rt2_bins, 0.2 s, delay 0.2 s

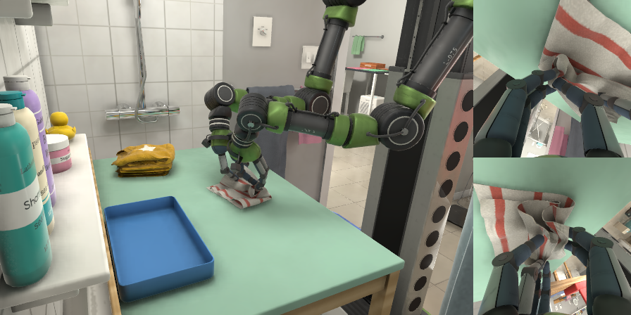R 476 -149 847, -41 13 -90, -78 -57 27, 24, tips 0 -21 145, 12 20 146, -12 20 146. L 454 -61 846, -43 0 -90, 55 -79 -27, 0, tips 0 9 144, 12 -3 146, -12 2 145. Base. Camera 890 697 1238, -41 -85 -34, -91 42 3

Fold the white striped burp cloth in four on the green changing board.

0 128 128 128 127 127 128 209 128 128 128 128 128 128 128 128 128 128 128 128 128 128 128 255 128 128 128 128 128 128 128 128 128 128 128 128
